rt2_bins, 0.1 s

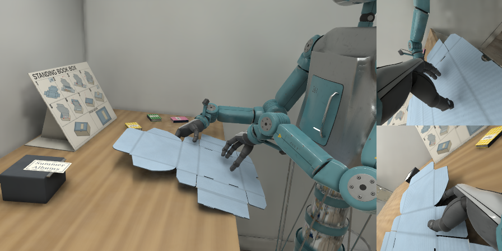R 535 -135 40, -1 97 -22, 93 -8 -37, 47, tips 15 16 124, 21 77 126, 4 78 125. L 387 0 37, 47 0 -88, -10 99 -5, 73, tips 15 -2 125, 21 -90 125, 4 -91 126. Base. Camera 574 856 439, -4 -95 -32, -100 1 8

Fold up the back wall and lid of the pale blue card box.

0 128 128 128 128 128 128 130 128 128 128 128 128 128 128 128 128 136 132 127 129 113 127 61 128 128 128 128 128 128 128 128 128 128 128 128
